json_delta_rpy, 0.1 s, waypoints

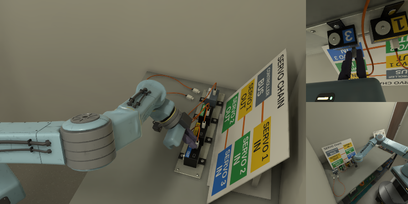R 634 -320 67, 34 -63 -69, 88 47 1, 12. Camera 96 -732 855, 49 54 -69, 74 -68 -1

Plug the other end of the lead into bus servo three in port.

{"arm": {"position": {"x": 0.4, "y": -1.0, "z": -7.9}, "rotation": {"roll": 0.8, "pitch": 0.4, "yaw": 0.0}, "grip": 0.00}}
